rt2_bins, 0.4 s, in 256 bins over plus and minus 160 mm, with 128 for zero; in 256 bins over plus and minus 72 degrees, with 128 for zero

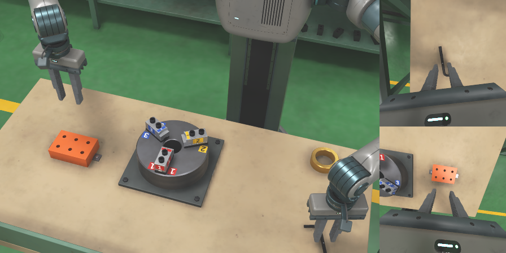R 548 -445 193, 0 0 -100, 0 -100 0, 44. L 677 314 29, 0 0 -100, 31 -95 0, 30. Base. Camera 1361 171 1137, -63 -20 -75, -30 95 -1

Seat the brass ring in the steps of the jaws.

0 128 128 128 128 128 128 168 70 121 143 128 128 120 143 128 128 128
